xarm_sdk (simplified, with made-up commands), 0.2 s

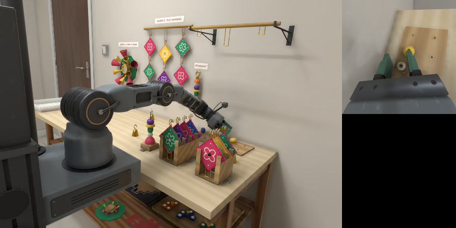R 752 -88 61, 31 -78 -54, -94 -35 -3, 36. Base. Camera -228 -604 410, 71 66 -25, 69 -72 5
arm.set_servo_cartesian([752.3, -88.4, 60.6, -176.9, -56.9, -71.9])
arm.set_gripper_position(324)
base.move(0.0, 0.0, 0.0)

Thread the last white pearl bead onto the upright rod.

arm.set_servo_cartesian([752.9, -89.4, 45.1, -176.9, -57.0, -71.9])
